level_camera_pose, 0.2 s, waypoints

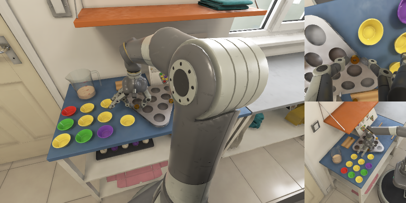R -82 491 515, -2 100 0, -100 -2 -2, 32, tips 0 -29 176, 30 124 157, 0 27 178, -30 125 157. Base. Head -31 42. Camera 1300, 0 67 74, 100 0 0
R480623379498600500400498498032t500500500i500500500m500500500r500500500 B500500500 E500500

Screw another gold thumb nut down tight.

R479623378498600500402498480023t500505500i500499500m500495500r500499500 E501500
